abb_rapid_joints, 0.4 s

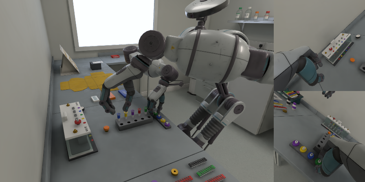R joints 108 13 -101 130 37 -90 96, 454 186 27, 0 0 -100, 91 41 0, 14, tips 21 34 153, 23 82 155, 9 54 93. L joints 140 83 -103 110 78 -65 30, 684 489 246, 0 0 -100, -100 0 0, 26, tips 22 -35 153, 34 -81 155, 9 -81 155. Torso joints 429. Base. Camera 704 1020 544, -15 -90 -40, -99 16 1
T_ROB_R: MoveAbsJ [107.6,12.7,-101.2,130.1,36.6,-89.9,95.7], vmax, fine, tool0;
T_ROB_R: g_MoveTo 13.7;
T_ROB_R: Set_thumb [21.3,33.8,153.1];
T_ROB_R: Set_index [22.9,81.6,154.9];
T_ROB_R: Set_middle [8.7,54.1,92.6];
T_ROB_L: MoveAbsJ [140.0,82.8,-102.9,110.5,77.7,-64.9,30.4], vmax, fine, tool0;
T_ROB_L: g_MoveTo 26.0;
T_ROB_L: Set_thumb [21.7,-34.7,152.9];
T_ROB_L: Set_index [33.6,-81.2,154.7];
T_ROB_L: Set_middle [9.1,-81.0,154.8];
Set_torso [428.9];
Set_base [0.0,0.0,0.0];

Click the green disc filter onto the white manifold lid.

T_ROB_R: MoveAbsJ [111.4,12.8,-96.2,130.8,43.1,-91.3,94.1], vmax, fine, tool0;
T_ROB_R: g_MoveTo 0.0;
T_ROB_R: Set_thumb [21.7,41.8,151.3];
T_ROB_R: Set_index [24.1,75.4,153.3];
T_ROB_R: Set_middle [8.8,53.8,85.9];
T_ROB_L: MoveAbsJ [140.1,82.8,-102.9,110.4,77.7,-65.0,30.3], vmax, fine, tool0;
T_ROB_L: g_MoveTo 26.3;
T_ROB_L: Set_thumb [21.8,-34.7,152.9];
Set_torso [428.0];
